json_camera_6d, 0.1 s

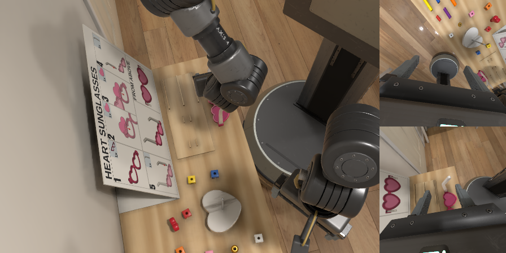R 58 -143 998, -9 -32 94, 97 -24 2, 60. L 215 163 690, 8 40 91, -75 -58 32, 110. Base. Camera 1762, -8 -40 -91
{"right": {"position": [0.058, -0.143, 0.998], "rotation": [-0.219, -0.917, -0.332, 0.971, -0.238, 0.016], "gripper": 0.060}, "left": {"position": [0.215, 0.163, 0.690], "rotation": [-0.658, 0.711, -0.249, -0.748, -0.581, 0.321], "gripper": 0.110}, "base": [0.000, 0.000, 0.000]}

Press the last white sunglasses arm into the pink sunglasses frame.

{"right": {"position": [0.058, -0.150, 0.951], "rotation": [-0.219, -0.917, -0.333, 0.971, -0.237, 0.015], "gripper": 0.060}, "left": {"position": [0.216, 0.163, 0.690], "rotation": [-0.658, 0.710, -0.250, -0.748, -0.581, 0.320], "gripper": 0.110}, "base": [0.000, 0.000, 0.000]}
